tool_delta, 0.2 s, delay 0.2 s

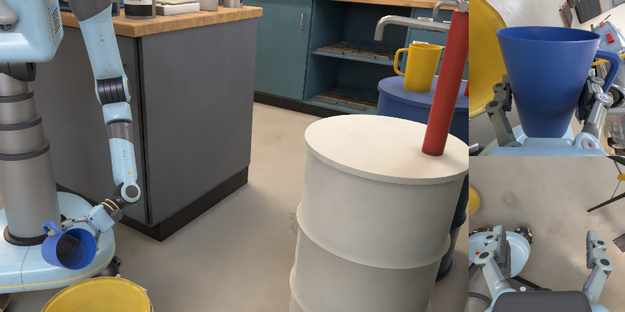R -948 429 668, 0 100 0, -98 0 -18, 104. L -420 713 930, -55 31 -77, -58 -81 8, 92. Camera 1106, 1 42 91, 100 -3 0

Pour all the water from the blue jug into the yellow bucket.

R500500500 L500495502500492479490
